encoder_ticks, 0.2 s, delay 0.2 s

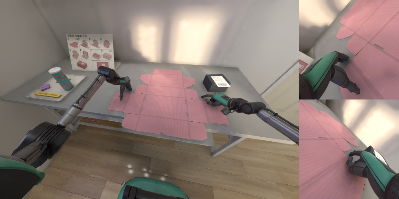R joints 43 56 -47 87 69 -27 -8, 613 -274 769, 26 13 -96, 87 41 29, 0, tips 33 78 95, 29 111 121, 5 40 64, -9 37 59, -22 38 54. L joints 44 34 -24 85 40 -76 5, 605 270 802, -13 3 -99, -97 20 13, 96, tips 15 12 123, 21 -106 124, 4 -106 126, -13 -107 122, -28 -104 102. Torso joints 215. Base. Head 10 38. Camera 151 15 1264, 67 14 -73, 17 -98 -3
2533,2686,1508,3039,2834,1737,1962,0,33,78,95,29,111,121,5,40,64,-9,37,59,-22,38,54,2547,2437,1773,3011,2501,1182,2106,96,15,12,123,21,-106,124,4,-106,126,-13,-107,122,-28,-104,102,215,0,0,2048,2163,2480

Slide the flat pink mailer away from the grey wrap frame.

2527,2692,1507,3045,2844,1738,1954,0,33,78,95,28,109,121,5,40,64,-9,37,59,-21,38,54,2539,2441,1774,3020,2504,1173,2111,96,15,12,123,21,-106,124,4,-109,125,-13,-107,122,-28,-104,102,215,0,0,2048,2163,2480
